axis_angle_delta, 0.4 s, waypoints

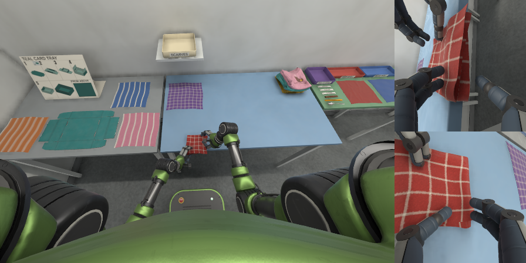R 484 -63 789, 47 51 -72, 84 -2 54, 28, tips 0 -22 145, 12 23 147, -12 23 146. L 412 33 747, 73 -53 -44, -51 1 -86, 49, tips 0 33 146, 12 -33 147, -12 -33 147. Base. Camera 96 -3 1608, 48 -2 -88, -4 -100 0

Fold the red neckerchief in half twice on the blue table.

right position: -0.9 0.0 -0.1; rotation: -0.56 0.80 0.22 0.1; gripper: 3.2; thumb: 0.0 -0.5 0.1; index: 0.0 0.0 0.0; middle: 0.0 0.0 0.0
left position: -0.6 -0.1 0.0; rotation: -0.01 -1.00 0.01 0.5; gripper: 4.5; thumb: 0.0 0.0 0.0; index: 0.0 0.1 0.0; middle: 0.0 0.7 -0.1
base: 0.0 0.0 0.0
